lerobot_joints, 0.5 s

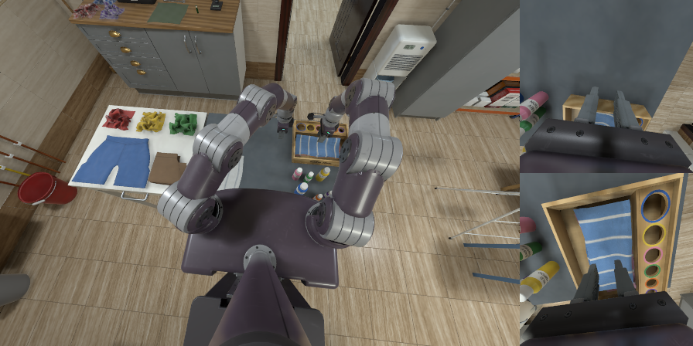R joints 9 52 28 66 0 34 81, 521 -259 946, -1 0 -100, 100 1 -1, 30. L joints -28 66 15 55 0 44 -62, 523 -54 947, 0 0 -100, 100 0 0, 30. Torso joints 863. Base. Camera -3 6 1713, 36 3 -93, 9 -100 0
{"right_j1.pos": 8.7, "right_j2.pos": 52.4, "right_j3.pos": 27.7, "right_j4.pos": 66.4, "right_j5.pos": -0.4, "right_j6.pos": 33.8, "right_j7.pos": 81.2, "right_grip.pos": 32, "left_j1.pos": -27.9, "left_j2.pos": 66.2, "left_j3.pos": 14.6, "left_j4.pos": 55.0, "left_j5.pos": -0.3, "left_j6.pos": 43.9, "left_j7.pos": -62.0, "left_grip.pos": 32, "t1.pos": 863.0, "forward.pos": 0.0, "left.pos": 0.0, "turn_left.pos": 0.0}

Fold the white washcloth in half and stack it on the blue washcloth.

{"right_j1.pos": 9.2, "right_j2.pos": 53.5, "right_j3.pos": 27.2, "right_j4.pos": 65.4, "right_j5.pos": -0.1, "right_j6.pos": 34.5, "right_j7.pos": 80.5, "right_grip.pos": 32, "left_j1.pos": -28.1, "left_j2.pos": 67.7, "left_j3.pos": 13.7, "left_j4.pos": 53.5, "left_j5.pos": -0.5, "left_j6.pos": 45.1, "left_j7.pos": -61.6, "left_grip.pos": 32, "t1.pos": 863.0, "forward.pos": -36.1, "left.pos": 71.9, "turn_left.pos": -0.1}
